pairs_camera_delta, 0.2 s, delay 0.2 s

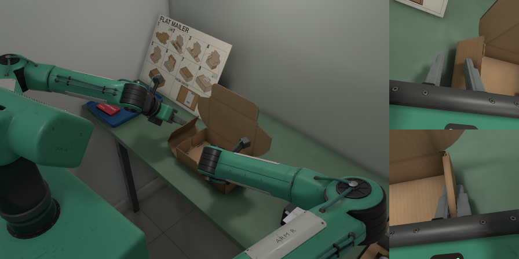R 152 140 1064, 50 26 83, 69 46 -56, 9. L -55 -30 1167, 61 32 73, 68 28 -68, 34. Base. Camera 826, -3 -76 -65

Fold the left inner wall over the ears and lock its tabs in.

R: position x=+3 y=+6 z=+5 rotation rx=+0.3 ry=+0.5 rz=-0.3 grip=-2 | L: position x=+38 y=+23 z=-22 rotation rx=-13.6 ry=+8.8 rz=-9.3 grip=+1 | base forward=+0 left=+0 turn_left=+0.0
